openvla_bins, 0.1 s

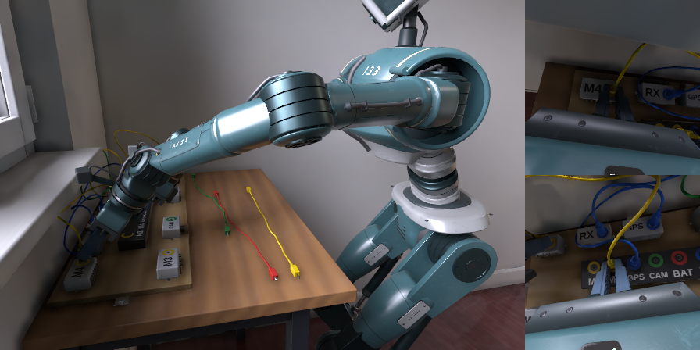R -296 99 800, -60 80 4, -31 -28 91, 11. L -329 141 657, -64 75 15, -13 -30 94, 11. Base. Camera 1155, 0 -95 -30

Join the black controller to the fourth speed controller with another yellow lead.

128 130 128 128 128 128 0 128 130 128 128 128 127 0 128 128 128
